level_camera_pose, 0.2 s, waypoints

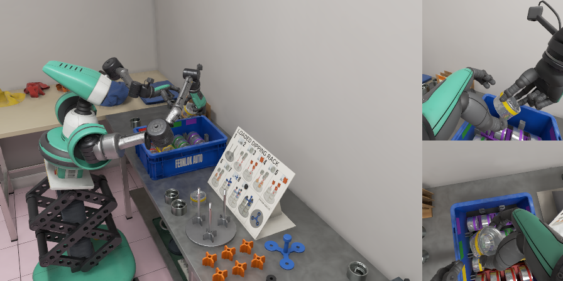R -84 797 1763, -49 76 43, 82 57 -9, 60, tips 15 10 125, 24 84 125, 6 85 125, -10 42 56, -22 41 51. L -150 764 1770, 75 65 -9, -38 32 -87, 74, tips 15 -2 124, 24 -91 126, 6 -92 126, -10 -40 66, -22 -39 60. Base. Camera 1059, 1 49 87, 100 -1 0
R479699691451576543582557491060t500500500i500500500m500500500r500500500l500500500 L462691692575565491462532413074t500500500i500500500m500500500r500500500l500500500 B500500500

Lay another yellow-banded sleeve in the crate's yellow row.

R475695692447570548577563491045t501519498i499490499m500491499 Ll501499500
